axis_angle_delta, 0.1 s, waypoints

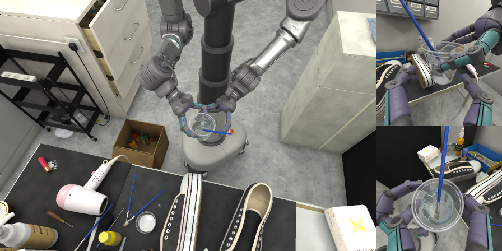R 279 -243 209, 75 27 -60, 34 -94 0, 47, tips 0 -31 96, 8 27 97, -8 27 97. L 274 -214 187, 34 -93 -15, -94 -34 0, 64, tips 0 38 96, 8 -37 97, -8 -37 97. Camera 513 -391 689, -46 22 -86, 51 86 -5

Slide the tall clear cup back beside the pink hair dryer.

right position: -0.5 -1.8 -1.0; rotation: 0.01 0.00 -1.00 4.4; gripper: 3.3; thumb: 0.0 0.9 0.0; index: 0.0 -0.7 0.0; middle: 0.0 -0.7 -0.1
left position: -1.5 4.2 0.7; rotation: -0.93 -0.24 0.27 0.1; gripper: 6.4; thumb: 0.0 0.0 0.0; index: 0.0 0.0 0.0; middle: 0.0 0.0 0.0
